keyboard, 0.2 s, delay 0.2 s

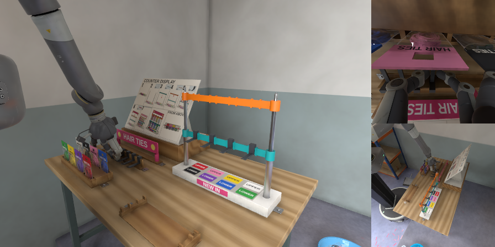R -306 345 814, 15 96 25, -74 -6 67, 15, tips 0 -20 176, 30 123 158, 0 18 178, -30 125 157. Base. Camera 375, 0 25 97, 100 1 0

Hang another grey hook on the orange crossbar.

> x5 thumb 0 4 0 middle 0 -4 0
